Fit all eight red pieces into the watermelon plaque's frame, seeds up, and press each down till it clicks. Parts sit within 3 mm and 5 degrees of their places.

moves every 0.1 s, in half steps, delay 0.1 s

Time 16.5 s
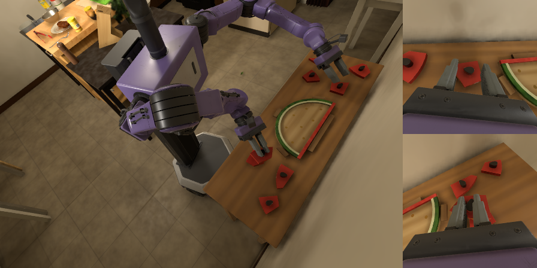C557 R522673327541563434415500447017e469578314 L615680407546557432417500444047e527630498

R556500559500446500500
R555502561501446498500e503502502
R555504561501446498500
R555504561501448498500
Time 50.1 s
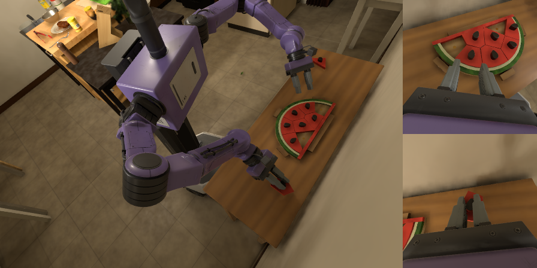C557 R534678298562557447435500424017e452593284 L575676397516568428402500478039e521626506

R512508528500552500500 L575496622519518504500
R512512528500554500500 L574500624519518504500
R510514527500552500500 L575504622519518504500
R510516527500552500500 L575508622520518502500
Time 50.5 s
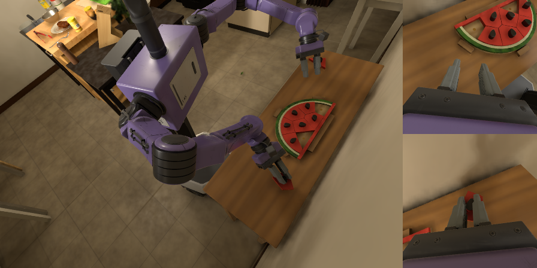C557 R536679302545557431416500446017e466594294 L587675416508575434401500488039e520625507

R509520526500552500500 L575510622519518501500e524500473
R505524523500552500500 L574514624520518499500e531502466
R502528521500552500500 L572520620520516499500
R500526514500548500500 L560526602520516499500
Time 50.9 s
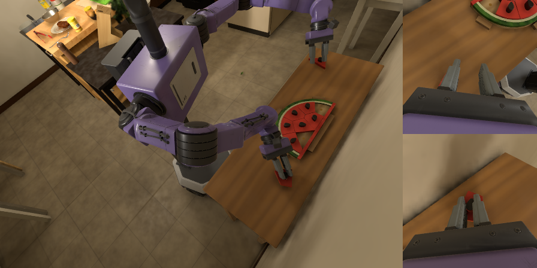C557 R537682306523557421404500473017e477599305 L599676435501581441400500498039e523624504

R496524509500540500500 L545530578517514500500
R496520502500528500500 L527524548
R497516500
R498510499
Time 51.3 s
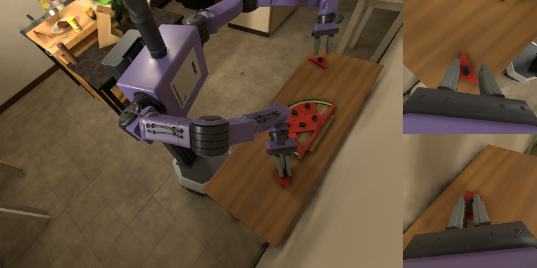C557 R537686308503557418400500496017e483605311 L607680449497586448400500506039e528624497

R498506499500502500522 L500502503503500500500
L502500501
R500502500
hold
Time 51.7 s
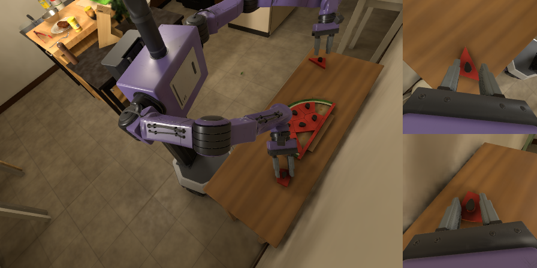C557 R537688308501557418400500499039e484606312 L608681450496586450400500506039e529624497

hold
hold
L500522493
L499542487
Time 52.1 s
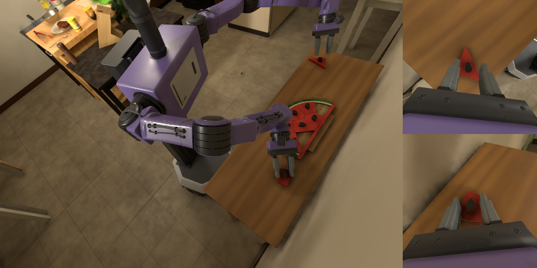C557 R537688308501557418400500499039e484606312 L608681450496587450400500506039e529624496

L499550484
L499542487
L499526492
L499512494
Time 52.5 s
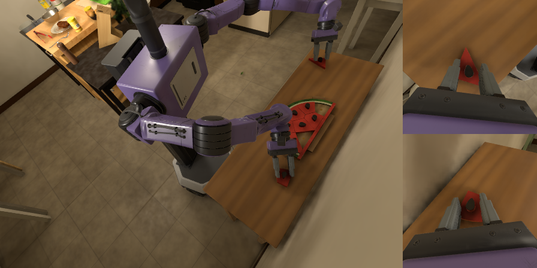C557 R537688308501557418400500499039e484606312 L608688448496586450400499506039e529627495

hold
L498500499500500500461
L500500500
hold
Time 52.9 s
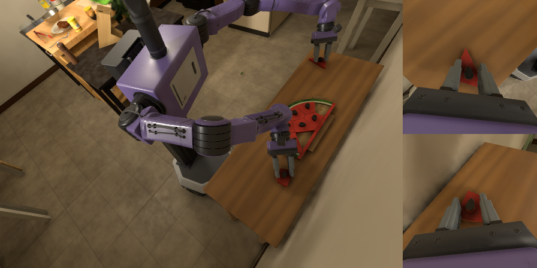C557 R537688308501557418400500499039e484606312 L608689448496586450400500506020e530627495

hold
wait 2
R500480500 L496480488501486498500
R500464500500496500500 L492460473501470498500
R503460500500484500500 L483446448500456500500
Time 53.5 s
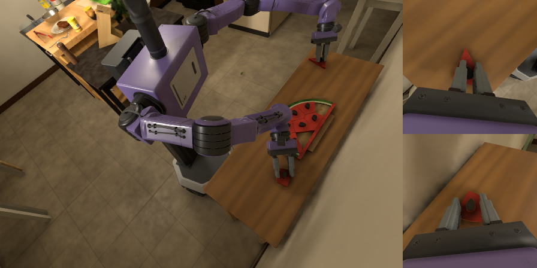C557 R537688308501557418400500499039e484606312 L608689447497587450400499505017e529627495

R503470500500468500500 L473444427500452500500
R507480500500458500500 L466454410499450502500
R510486500500452500500 L464462401498450499500
R510488500500450500500 L462472397497450500500
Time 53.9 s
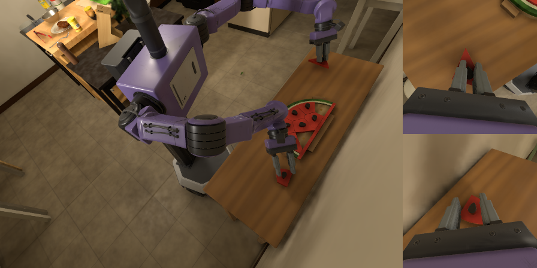C557 R538682308512557418401500486039e480601309 L605681438509587452402500481017e525624501

R509488501500448500500 L462476397498450499500
R506488502500448500500 L460480398497450500500
R507488500500448500500 L461484396498450499500e518498481
R506488499500450500500e454478455 L461488396498450499500e525498469
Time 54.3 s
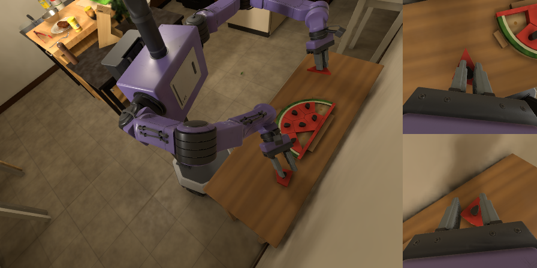C557 R540680309534557425409500459039e475597303 L599677422522587456411500455017e524622502

R506488499500450500500e449480454 L461490396498450499500e533498457
R504490501500450500500e446484452 L460492398499450502500e538494446
R503490500500448500500e439490447 L460494398499450502500
R503492500500448500500e435494447 L457494398500450500500
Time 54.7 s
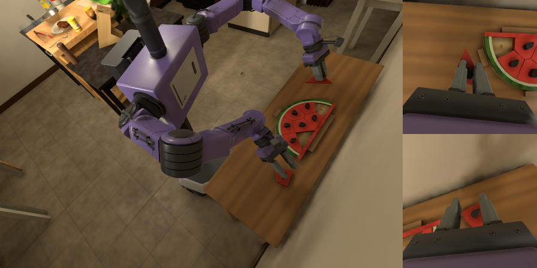C557 R541678308553557437424500435039e467594295 L592675405534587463426500432017e529622496

R501492498500448500500 L458496397498448499500
R501492498500450500500 L457498398498448499500
R501492498501450498500 L458500400498448499500
R500494500501448498500 L457502401500450500500
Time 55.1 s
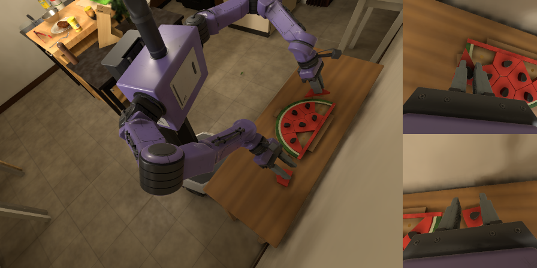C557 R541677308569557455445500416039e457593287 L586675389542587473448499415017e536620483

R498494499500448500500 L457504398500450500500
R497496498500448500500 L457504398500450500500
R496496499500448500500 L456508400500450500500
R496498499502448501500 L454510402500450500500
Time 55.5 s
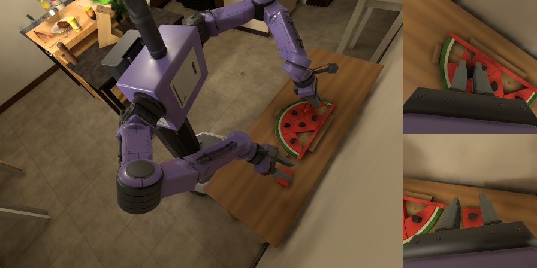C557 R541676308579557475470500404039e444596279 L579675373548587486473499404017e541618464

R496500499502448501500 L454514402500450497500
R496500499500450500500 L454518402500450497500
R494500498501450498500 L457524406498452499500
R492500497501450498500 L462530422500456500500
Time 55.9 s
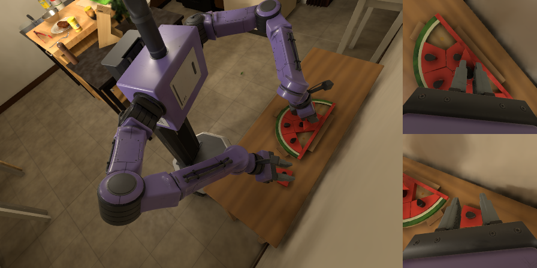C557 R540676308582557499498500400039e433599275 L572677358550587500501500400017e540618441

R491502499500448500500 L470530445500462500500
R492504501500448500500 L482524470500474500500
R492506501500448500500
R492506501500448500500 L498504496
